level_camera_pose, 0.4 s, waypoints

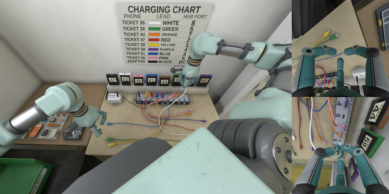R 218 446 459, 0 100 5, 38 -5 92, 0, tips 0 -8 146, 6 4 147, -6 4 147. L -220 508 233, 15 99 1, -99 15 3, 23, tips 0 20 133, 17 -9 132, -17 -10 132. Base. Head -33 50. Camera 598, 0 77 64, 100 0 0
R555612365500600505538495592000t500500500i500500500m500500500 L445627308515599501401515503023t500500500i500500500m500500500 B500500500 E500500

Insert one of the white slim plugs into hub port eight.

R562625366507600500554496584000t500509495i488492492m512492492 L448628302500600500400500504023i500501500m500501500 B500500501
